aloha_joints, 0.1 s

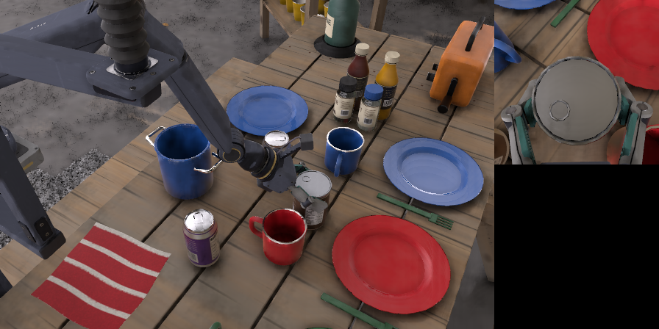R joints 53 65 -1 90 -2 -26 2, 482 -506 835, 46 -62 -64, -80 -60 0, 72. Camera -117 -723 1531, 60 39 -70, 53 -85 -2
[0.928, 1.137, -0.016, 1.578, -0.029, -0.449, 0.038, 0.75]

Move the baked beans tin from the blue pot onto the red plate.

[0.928, 1.122, -0.016, 1.585, -0.030, -0.442, 0.039, 0.65]
